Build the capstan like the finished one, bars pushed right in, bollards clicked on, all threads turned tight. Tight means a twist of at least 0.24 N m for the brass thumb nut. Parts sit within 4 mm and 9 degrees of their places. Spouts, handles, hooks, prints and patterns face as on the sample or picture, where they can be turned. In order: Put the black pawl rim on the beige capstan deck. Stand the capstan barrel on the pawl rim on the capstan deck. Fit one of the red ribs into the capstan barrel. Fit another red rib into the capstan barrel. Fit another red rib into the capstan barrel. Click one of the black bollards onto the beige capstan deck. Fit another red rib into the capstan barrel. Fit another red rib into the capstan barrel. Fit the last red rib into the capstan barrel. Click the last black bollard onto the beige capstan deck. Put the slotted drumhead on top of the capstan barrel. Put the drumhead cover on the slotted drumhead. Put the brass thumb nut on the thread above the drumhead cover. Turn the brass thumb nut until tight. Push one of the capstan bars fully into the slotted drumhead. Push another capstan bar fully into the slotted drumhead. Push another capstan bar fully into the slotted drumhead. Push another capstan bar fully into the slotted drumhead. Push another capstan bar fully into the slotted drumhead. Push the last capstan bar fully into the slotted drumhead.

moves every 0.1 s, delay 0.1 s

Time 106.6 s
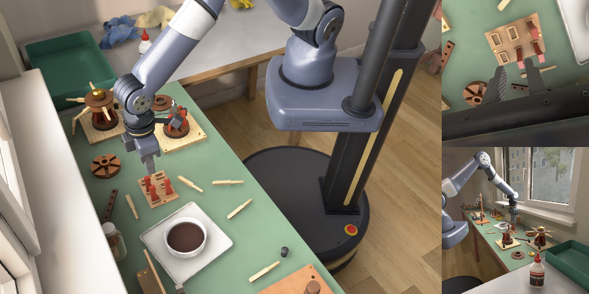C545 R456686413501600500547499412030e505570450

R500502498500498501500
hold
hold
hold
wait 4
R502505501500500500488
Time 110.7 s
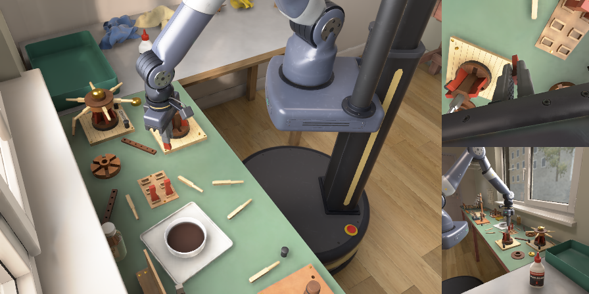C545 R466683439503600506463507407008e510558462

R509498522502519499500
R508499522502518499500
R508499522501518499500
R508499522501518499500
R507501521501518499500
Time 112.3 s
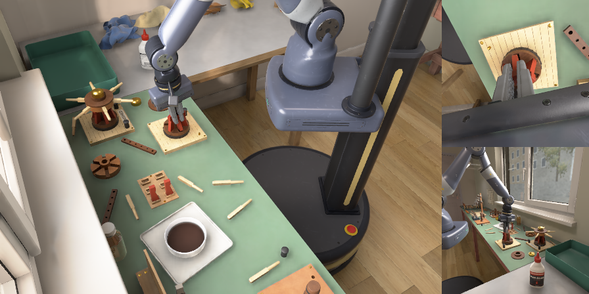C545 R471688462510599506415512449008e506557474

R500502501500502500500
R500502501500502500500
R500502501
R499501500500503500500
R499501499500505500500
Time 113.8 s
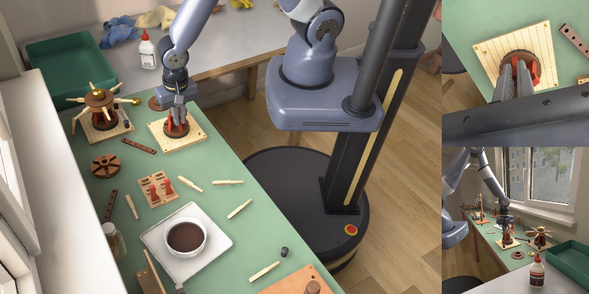C545 R471690463500600499412500452008e506556475

hold
R501501501500500500510
hold
hold
hold
R500497500
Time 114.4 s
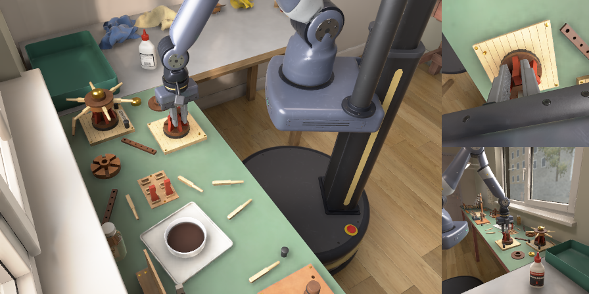C545 R471691463500600499412500452018e506556475

R500491500
R501484500500498500500
R501477499500496500500
R500477494500492500500
R500485486500486500500
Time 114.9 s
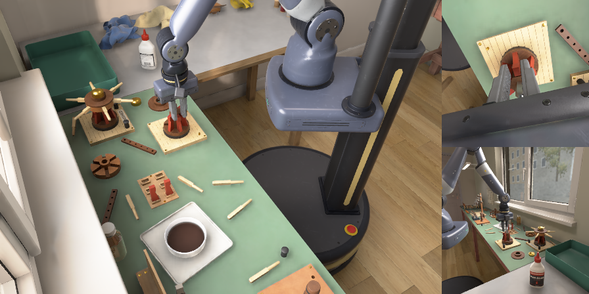C545 R471683462500600499414500449018e511552476

R499493480500482500500
R499496478500481500500
R499498478500482500500
R499499478500482500500
R500500478500482500500
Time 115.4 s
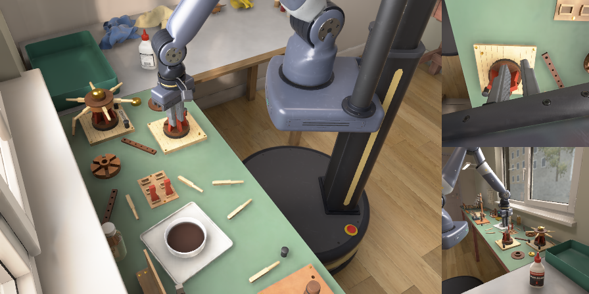C545 R471680451500600500436500424018e514551472

R499500478500481500500
R499501478500481500500
R499501479499482500500
R499501478499482500500
R499501478500482500500
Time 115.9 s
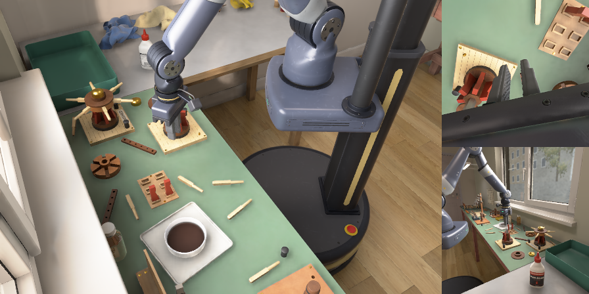C545 R470681438501600500469500405018e513554464

R499502478500481501500
R500502479499481500500
R499502479499482500500
R499503478500482500500
R499504479500482500500
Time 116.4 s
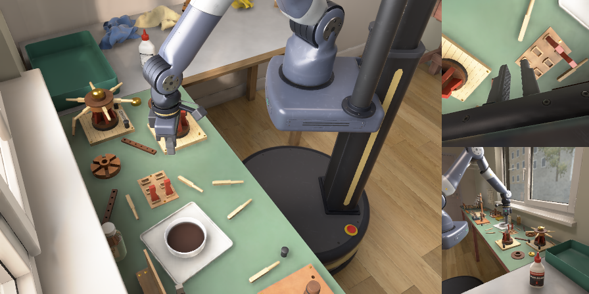C545 R470682426500600500501500400018e513557458

R499503479500482500500
R499503479499482501500
R499504479499481501500
R499505481500482500500
R500505483500485500500
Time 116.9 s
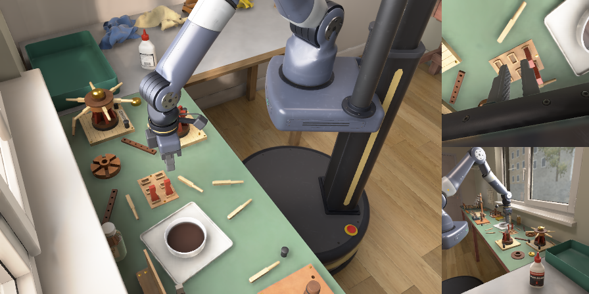C545 R469684415500600500535500406018e512562452

R500505488500489500500
R500504493500493500500
R500502497499496500500
hold
hold
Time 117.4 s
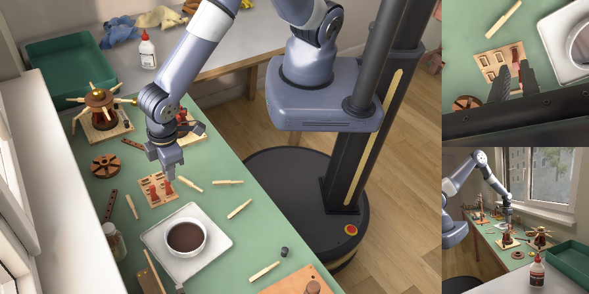C545 R469687410500600500549499413018e511565448

hold
R500505501
R500511501
R501517501
R501518501
R501515500
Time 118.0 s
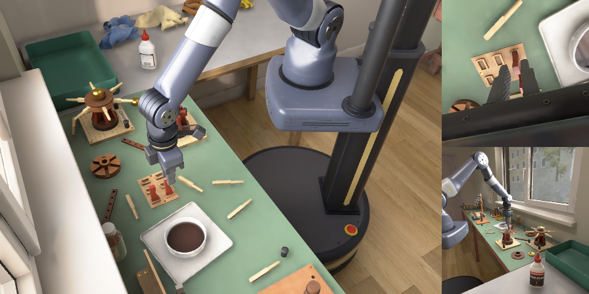C545 R469692410500600499549499413018e509569446

R500509500
R500504501
hold
hold
hold
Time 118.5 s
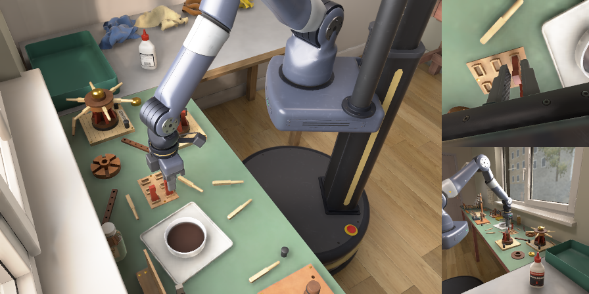C545 R469696410500600499549499413018e508571445

R501499500500500500482
hold
hold
hold
R500496501
R500491501
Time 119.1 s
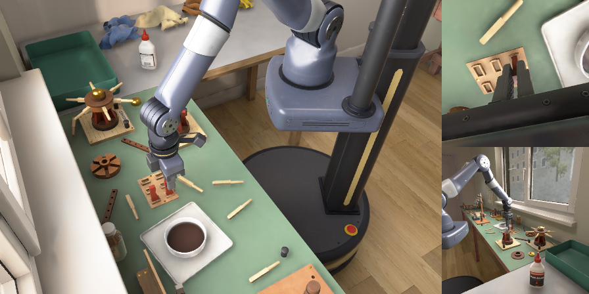C545 R469696410500600500549499413008e508571445

R500485504500497500500
R500479509500493500500
R500475516499489500500
R499474523499485499500
R497474529499482499500
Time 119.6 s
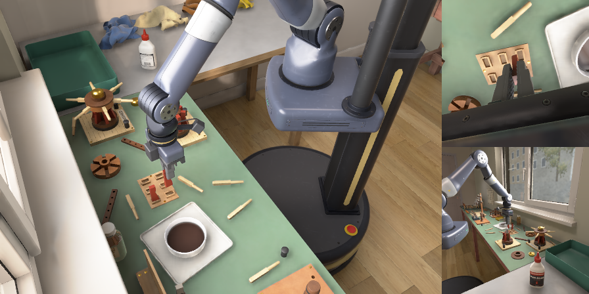C545 R469686414501600499560499420008e511563452

R497476531499481499500
R498477532499482499500
R498478533500482499500
R497479534500482499500
R497480535499482499500
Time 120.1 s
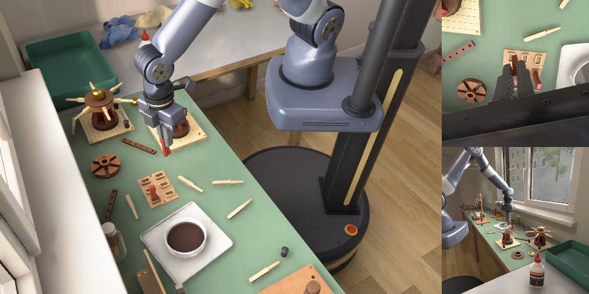C545 R467675429503600497582496442008e514555462

R497482535500481498500
R497483535500481499500
R497485537500482499500
R498487538500482499500
R497490539500481498500
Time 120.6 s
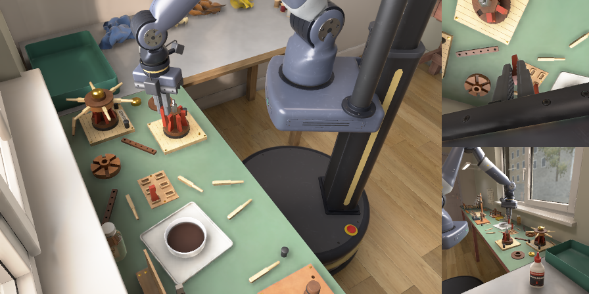C545 R464665450506600498597493477008e517548476

R497493540500481498500
R497500539500482499500
R498507537501482499500
R499516533501482499500
R499526527500481499500
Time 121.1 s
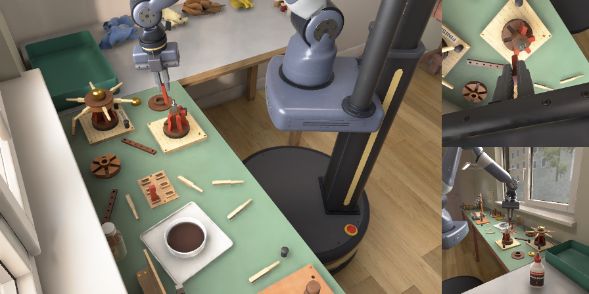C545 R462665471509600501599491512008e515548484

R500532519500481499500
R501535511501482499500
R502533504501485499500
R503528499501488500500
R503521496500492500500
